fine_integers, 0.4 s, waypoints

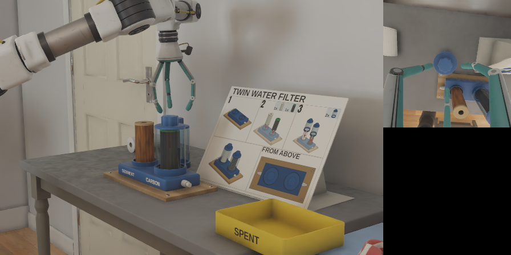R 661 -183 194, 5 -1 -100, -47 -88 -2, 85, tips 0 -49 199, 42 24 199, -42 25 199. Camera -491 -1642 444, 63 75 -17, 76 -65 -1
66077,-18262,19435,-30445,7588,-836,8461,0,-4862,19918,4212,2444,19921,-4213,2463,19899

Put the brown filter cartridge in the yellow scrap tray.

55359,-21638,21271,-24237,17064,-3802,8605,0,-4906,19918,4275,2495,19920,-4290,2512,19897
